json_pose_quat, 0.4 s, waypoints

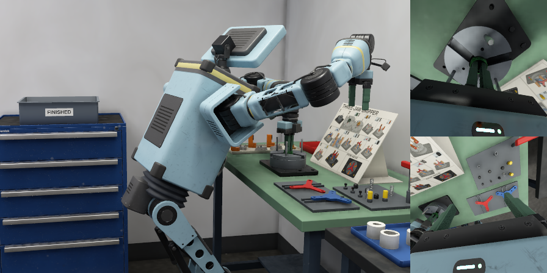R 462 -401 309, 1 0 -100, -27 -96 0, 110. L 406 -36 86, 0 1 -100, 93 38 0, 7. Base. Camera -665 -1852 487, 35 92 -17, 93 -36 1
{"right": {"position": [0.462, -0.401, 0.309], "rotation": [0.001, -0.991, 0.134, -0.003], "gripper": 0.110}, "left": {"position": [0.406, -0.036, 0.086], "rotation": [0.005, -0.558, -0.830, -0.004], "gripper": 0.007}, "base": [0.000, 0.000, 0.000]}

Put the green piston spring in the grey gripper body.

{"right": {"rotation": [0.002, -0.991, 0.131, -0.005]}, "left": {"position": [0.406, -0.036, 0.077], "rotation": [0.005, -0.558, -0.830, -0.003], "gripper": 0.010}}
